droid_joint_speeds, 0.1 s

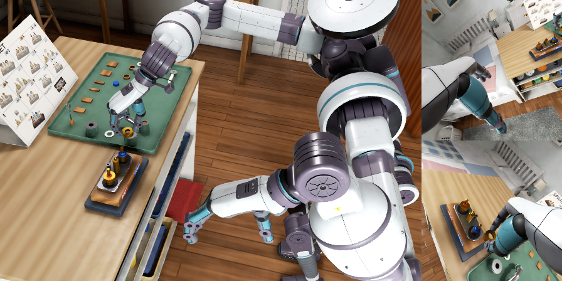R joints 125 18 -84 97 63 -74 55, 767 163 999, -1 -1 -100, 90 44 -1, 15, tips 22 34 153, 23 83 155, 9 55 79. L joints 15 78 72 104 87 -108 3, 451 679 1229, 1 0 -100, -100 0 -1, 119, tips 21 14 152, 30 -130 154, 6 -130 154. Torso joints 353. Camera 505 1171 1927, 0 -73 -68, -100 -6 6

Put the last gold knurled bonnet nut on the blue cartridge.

[0.02, -0.32, -0.02, -0.27, -0.14, -0.19, 0.29, 1.00, 0.000, 0.000, 0.000, 0.000, 0.000, 0.000, 0.000, 0.000, 0.000, 0.00, 0.00, 0.00, 0.01, 0.00, 0.00, 0.01, 0.00, 0.000, 0.000, 0.000, 0.000, 0.000, 0.000, 0.000, 0.000, 0.000, 0.000]
